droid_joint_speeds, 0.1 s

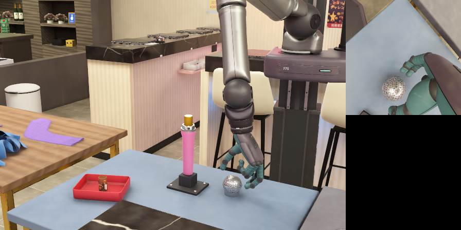R joints 36 66 25 98 -34 26 -80, 460 -117 61, -2 -47 -88, 5 88 -47, 68, tips 15 4 125, 23 87 125, 6 87 125, -10 40 66, -21 39 60. Torso joints 827. Base. Camera 1532 87 548, -90 -33 -28, -34 94 0

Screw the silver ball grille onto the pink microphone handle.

[0.01, 0.17, -0.05, -0.12, -0.04, -0.05, -0.05, 0.37, 0.000, 0.013, 0.000, 0.000, -0.014, 0.000, 0.000, -0.013, 0.000, 0.000, 0.000, 0.000, 0.000, 0.000, 0.000, 0.000, 0.000, 0.000, 0.00]
